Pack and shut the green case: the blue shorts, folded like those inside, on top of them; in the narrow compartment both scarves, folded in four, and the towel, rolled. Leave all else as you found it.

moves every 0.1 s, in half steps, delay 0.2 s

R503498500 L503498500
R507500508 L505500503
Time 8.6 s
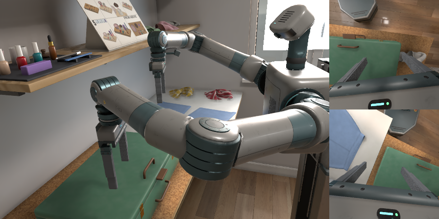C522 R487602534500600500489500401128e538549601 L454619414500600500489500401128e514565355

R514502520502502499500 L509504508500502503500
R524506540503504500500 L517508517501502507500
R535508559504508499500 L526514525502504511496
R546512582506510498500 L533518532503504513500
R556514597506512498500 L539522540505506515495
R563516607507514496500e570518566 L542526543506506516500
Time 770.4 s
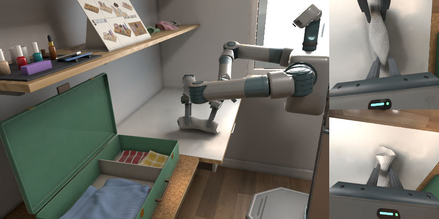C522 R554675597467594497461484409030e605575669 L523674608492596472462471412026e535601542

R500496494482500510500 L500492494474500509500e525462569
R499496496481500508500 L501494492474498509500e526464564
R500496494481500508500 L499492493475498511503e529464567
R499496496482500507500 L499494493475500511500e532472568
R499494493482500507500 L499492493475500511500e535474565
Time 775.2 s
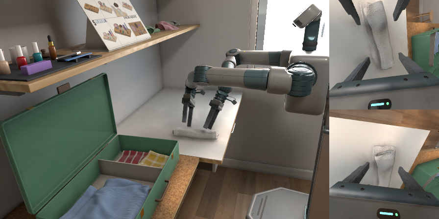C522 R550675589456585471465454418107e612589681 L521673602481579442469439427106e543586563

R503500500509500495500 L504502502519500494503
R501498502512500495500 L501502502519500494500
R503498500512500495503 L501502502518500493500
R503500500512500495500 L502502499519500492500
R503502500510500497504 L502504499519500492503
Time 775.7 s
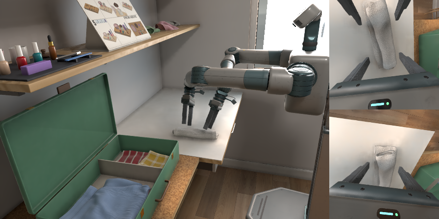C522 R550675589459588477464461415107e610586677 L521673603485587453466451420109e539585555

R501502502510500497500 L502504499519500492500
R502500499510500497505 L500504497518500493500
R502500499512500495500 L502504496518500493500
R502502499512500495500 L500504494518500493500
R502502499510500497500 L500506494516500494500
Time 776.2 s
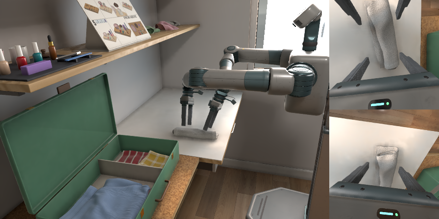C522 R550676589461591483463468413112e607583673 L521674603490593464464463414112e535585546

R502502499507500496500 L498504494515500495500e491500468
R502500499506500498500 L499504496510500497500
R502500499 L500500497509500498500
hold
hold
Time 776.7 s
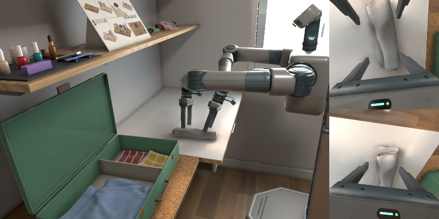C522 R550676589464593489462475411112e604581668 L520676602493596474463474411112e533585538

hold
L503498500
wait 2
R500496497502500499500 L500498494502500499500
R500496494506500498500 L497500490503500497500
R498496489510500497500e483482467 L493500482507502496500
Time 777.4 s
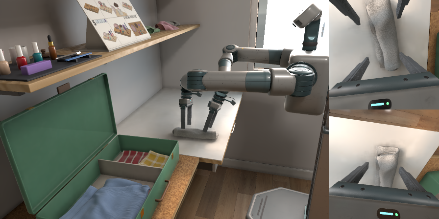C522 R550676589464593490462476411112e603580668 L520676602494597477462476411112e532584536

R498496486512500495500 L490502477512502495500
R497498484516502494500 L488504474516502494500
R497500484518502493500 L489506475518500493500
R497504487519500492500 L492510481519500492500
R498508491519500492500 L494514487519500492500
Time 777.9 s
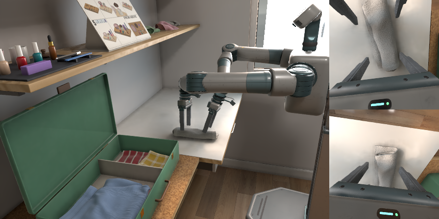C522 R549676587466594496461482409112e600577662 L519676598496598482461482410112e531585529

R498514494519500492500 L495516491519500492500
R499518496519500492500 L495518494519500492500
R500518497519500492500 L499516496519500492500
R500516497520500493496 L500514497519500492497
R500512500520500493500 L500510497518500493500
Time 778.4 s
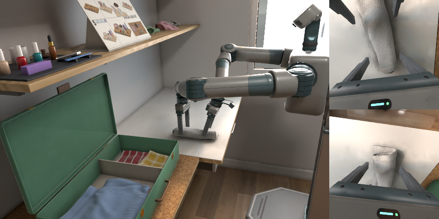C522 R548678585472596508461496408112e596576650 L517680595502600495460496408112e529589518

R500510500516500494500 L502508499516500494500
R500506500513500494500 L502506499515500495500
R500504500510500497500 L503504500510500497500
R500500500506500498500 L503502500
hold
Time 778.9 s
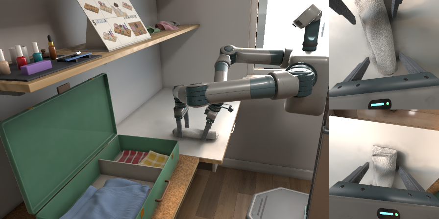C522 R548681584477595520461510408108e592577640 L516682595507600507460509409109e529593510

hold
R503498500
hold
hold
R503498500500500500497 L502498499502500499497
L502498499502500499492
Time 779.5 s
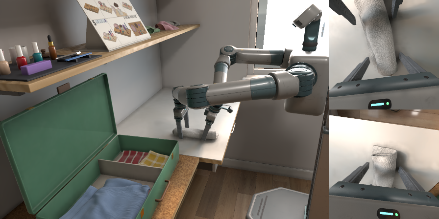C522 R547682584478595522461512409108e592577638 L516683595508599509460512409109e529594508

R503498500500500500496
R503498500500500500492
R503498500501500502493 L502496499
R503498500501500502492
R502500499503500500494 L502498499503498500492
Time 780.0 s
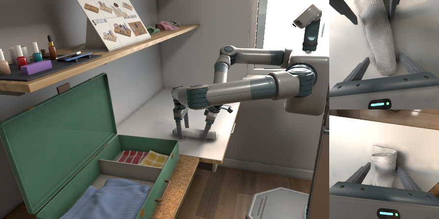C522 R548682584478595522461513409094e592577638 L516683595509599510461512409108e529594508

R502500499502500499492 L502498499
L502498499503498500492
R502498499500500500493
L504498502502500499492
R502500499500500500492
